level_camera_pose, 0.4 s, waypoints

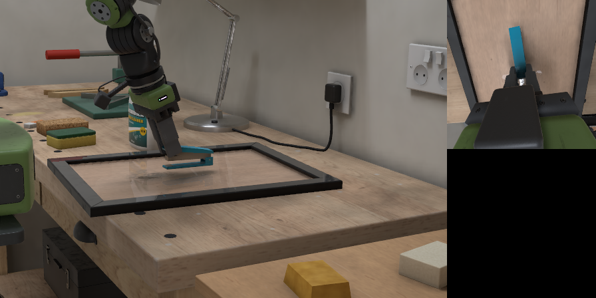R -95 307 1353, 30 94 17, 50 0 -87, 20. Camera 369, 0 22 97, 100 -2 0
R476577588530594517550500413020

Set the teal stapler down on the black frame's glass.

R476580588530594518550500413016
